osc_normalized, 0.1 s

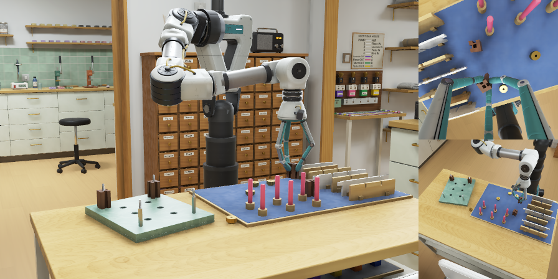R 483 -105 835, 0 1 -100, -86 -51 -1, 16, tips 0 -18 199, 8 4 197, -14 10 199. Base. Camera 1464 -1134 1145, -80 58 -16, 59 81 0

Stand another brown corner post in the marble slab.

[0.001, -0.001, 0.022, 0.000, 0.000, 0.000, 0.98, 0.000, 0.000, 0.000, 0.000, 0.000, 0.000, 0.000, 0.000, 0.000, 0.000, 0.000, 0.000]
